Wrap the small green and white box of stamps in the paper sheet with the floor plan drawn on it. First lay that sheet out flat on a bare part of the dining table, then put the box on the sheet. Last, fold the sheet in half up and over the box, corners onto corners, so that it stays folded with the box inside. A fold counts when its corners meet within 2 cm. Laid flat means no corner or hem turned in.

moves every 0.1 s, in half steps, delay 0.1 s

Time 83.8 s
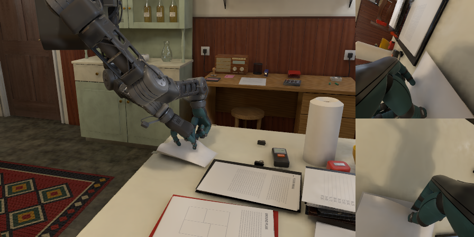C518 R512621551467576445563561547000t515538625i516552626m506544565r490542557e473549487 L504619535523588541413500550035t515487625i515419625m506456574r490460566e424567606

L500510500
L500508500
L500508500
R500500500 L500500500
hold
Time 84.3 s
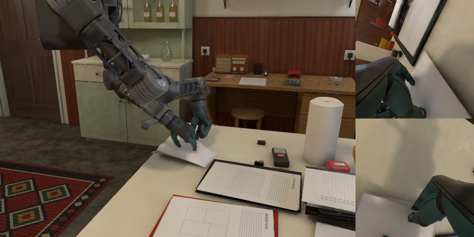C518 R512621551467576445563561547000t515538625i516552626m506544565r490542557e473549487 L504621535523588540413500550035t515488624i515420625m506456574r490460566e424567606

hold
Li500499501
hold
Li500498501
Li501498500
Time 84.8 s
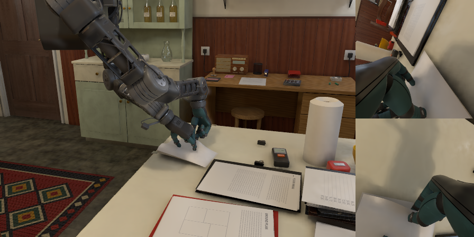C518 R512621551467576445563561547000t515538625i516552626m506544565r490542557e473549487 L504621535523588541413500550035t515487624i515419626m506456574r490460566e424567606

Rt501509497i502490497r500500501
Rt501502499i501499499m500499504r500499503
Rt501494499i499509500m500499507r500498507
Rt500491499i498514500m500499509r500498507
Rt500491500i498514500m500500506r500499505
Ri499507499m500500502r500500503
